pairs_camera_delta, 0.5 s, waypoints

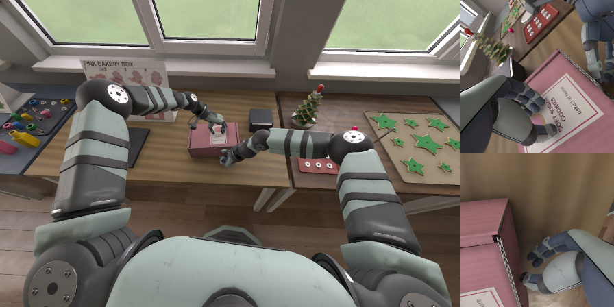R -37 4 720, -65 -34 68, 4 88 48, 16, tips 12 26 104, 19 54 105, 6 54 106, -8 34 55. L -59 -102 728, 2 57 82, -99 15 -8, 28, tips 11 -19 104, 18 -60 105, 4 -58 104, -11 -61 102. Base. Head 7 58. Camera 661, 0 -53 -85

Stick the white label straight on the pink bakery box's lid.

R: position x=+0 y=-1 z=+1 rotation rx=-0.1 ry=+0.0 rz=+0.0 grip=+4 thumb thumb_x=+2 thumb_y=-4 thumb_z=+0 index index_x=+0 index_y=+0 index_z=+0 middle middle_x=+0 middle_y=+0 middle_z=+0 ring ring_x=+0 ring_y=+0 ring_z=-1 | L: position x=+3 y=+38 z=-18 rotation rx=-0.4 ry=+0.1 rz=+0.4 grip=+1 thumb thumb_x=+2 thumb_y=+1 thumb_z=+0 index index_x=+0 index_y=+0 index_z=+0 middle middle_x=+0 middle_y=-2 middle_z=+1 ring ring_x=+0 ring_y=+0 ring_z=+0 | base forward=+1 left=+0 turn_left=+0.0 | head pan=-0.2 tilt=-0.4
